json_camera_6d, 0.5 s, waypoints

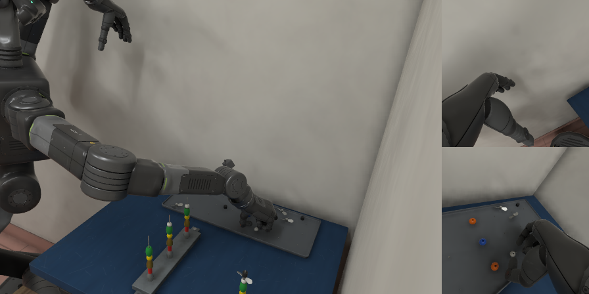R 103 232 1042, -9 80 60, 98 -2 17, 14, tips 17 26 107, 17 68 108, 6 44 74, -10 40 66, -22 39 60. L -314 -311 1060, -11 84 53, -44 44 -78, 96, tips 15 12 123, 21 -106 124, 4 -106 125, -13 -107 122, -28 -104 102. Base. Camera 693, 6 -89 -45
{"right": {"position": [0.103, 0.232, 1.042], "rotation": [-0.149, -0.603, 0.784, 0.985, -0.019, 0.172], "gripper": 0.014, "thumb": [0.017, 0.026, 0.107], "index": [0.017, 0.068, 0.108], "middle": [0.006, 0.044, 0.074], "ring": [-0.010, 0.040, 0.066], "little": [-0.022, 0.039, 0.060]}, "left": {"position": [-0.314, -0.311, 1.060], "rotation": [0.891, 0.319, -0.322, -0.440, 0.440, -0.783], "gripper": 0.096, "thumb": [0.015, 0.012, 0.123], "index": [0.021, -0.106, 0.124], "middle": [0.004, -0.106, 0.125], "ring": [-0.013, -0.107, 0.122], "little": [-0.028, -0.104, 0.102]}, "base": [0.000, 0.000, 0.000]}

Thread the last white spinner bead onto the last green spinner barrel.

{"right": {"position": [0.104, 0.247, 1.048], "rotation": [-0.140, -0.604, 0.784, 0.986, -0.015, 0.165], "gripper": 0.011, "thumb": [0.017, 0.028, 0.106], "index": [0.017, 0.064, 0.107], "middle": [0.006, 0.044, 0.074], "ring": [-0.011, 0.040, 0.066], "little": [-0.021, 0.039, 0.060]}, "left": {"position": [-0.314, -0.311, 1.060], "rotation": [0.891, 0.320, -0.322, -0.440, 0.439, -0.783], "gripper": 0.096, "thumb": [0.015, 0.012, 0.123], "index": [0.021, -0.106, 0.124], "middle": [0.004, -0.106, 0.125], "ring": [-0.013, -0.107, 0.122], "little": [-0.028, -0.104, 0.102]}, "base": [0.000, 0.000, 0.000]}
